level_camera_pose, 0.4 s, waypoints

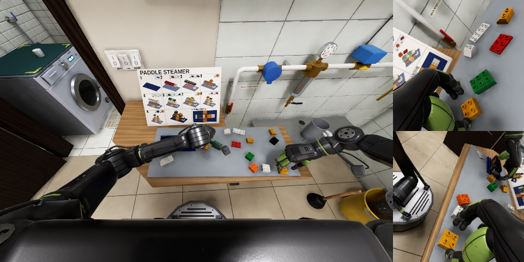R 391 552 207, -1 99 -10, -100 0 10, 41, tips 15 19 124, 24 75 125, 6 74 125, -10 40 66, -21 39 60. L 46 552 331, -11 99 6, -47 0 -88, 42, tips 14 -18 124, 24 -75 125, 7 -75 125, -10 -41 66, -21 -40 60. Base. Head 0 54. Camera 608, 0 81 59, 100 0 0
R598638302499599490400500510041t500500500i500500500m500500500r500500500l500500500 L511638333489599506453500412042t500500500i500500500m500500500r500500500l500500500 B500500500 E500500

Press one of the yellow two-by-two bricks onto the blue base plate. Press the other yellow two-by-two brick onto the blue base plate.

R597644302499599490400500510042m500501500r500500499l500500499 L512644332489599506453500412042t500501500
